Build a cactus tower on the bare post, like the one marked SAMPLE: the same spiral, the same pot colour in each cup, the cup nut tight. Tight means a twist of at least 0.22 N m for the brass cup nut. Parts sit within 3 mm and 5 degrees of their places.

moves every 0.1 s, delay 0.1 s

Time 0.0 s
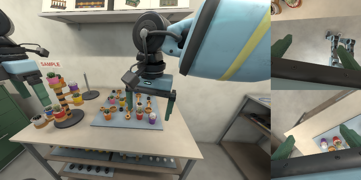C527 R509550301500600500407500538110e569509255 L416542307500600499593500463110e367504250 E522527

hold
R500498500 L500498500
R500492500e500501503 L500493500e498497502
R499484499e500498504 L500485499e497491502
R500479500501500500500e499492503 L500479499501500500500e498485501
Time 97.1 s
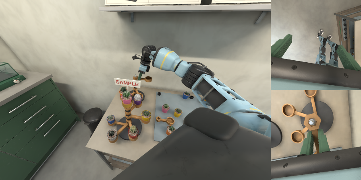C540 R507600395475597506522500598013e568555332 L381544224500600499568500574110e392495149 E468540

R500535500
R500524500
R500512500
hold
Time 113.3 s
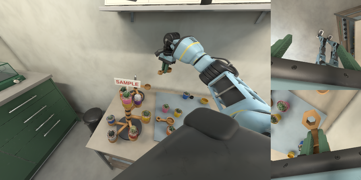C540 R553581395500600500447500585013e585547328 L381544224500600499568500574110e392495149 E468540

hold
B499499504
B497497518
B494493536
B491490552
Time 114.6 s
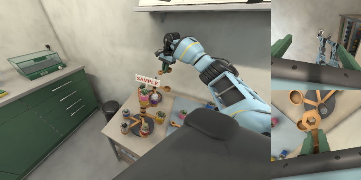C540 R553581395500600500447500585013e585547328 L381544224500600500568500574110e392495149 E468540

hold
R500500501
R495502506
R491503512
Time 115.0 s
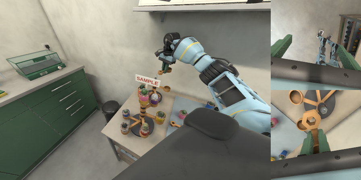C540 R553581395500600500447500585013e585547328 L381544224500600500568500574110e392495149 E468540

R489504514
R491504512
R495505507
R499507503
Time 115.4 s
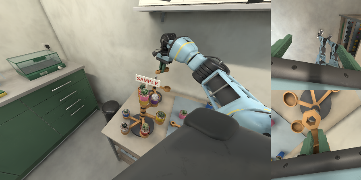C540 R549583400500600499447500584013e577546331 L381544224500600499568500574110e393495149 E468540

R500510501
R500511500
R500510500
R500509500
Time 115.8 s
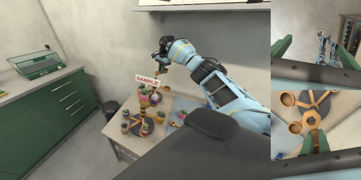C540 R548587401500600500447500585013e576547331 L381544224500600499568500574110e392495149 E468540

R500509500
R500509500
R500508500
R499507500
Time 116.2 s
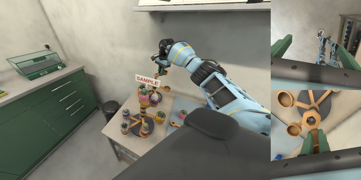C540 R548591401500600500447500584013e577549331 L381544224500600499568500574110e392495149 E468540

R500505500
hold
hold
R500513499
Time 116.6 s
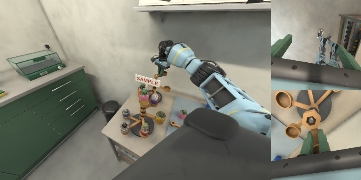C540 R548593401500600500447500585013e577550331 L381544224500600499568500574110e392495149 E468540

R500525499
R501528500
R500523500
R500513499
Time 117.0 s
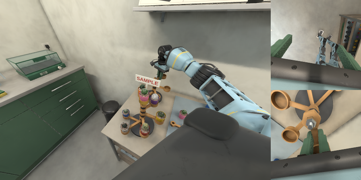C540 R548602401500600500447500585013e577554330 L381544224500600499568500574110e392495149 E468540

hold
hold
R500500500500500500525
hold
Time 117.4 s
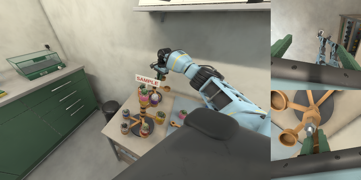C540 R548604401500600500447500585013e578555330 L381544224500600499568500574110e392495149 E468540

hold
hold
hold
hold
R503486499
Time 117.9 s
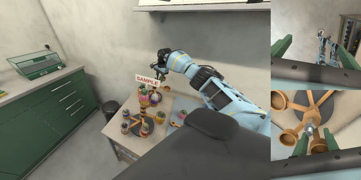C540 R548604401500600500447500585038e578555330 L381544224500600499568500574110e392495149 E468540

R508473497
R525472490500501500503
R542482483500502500500
R554493480500505500500
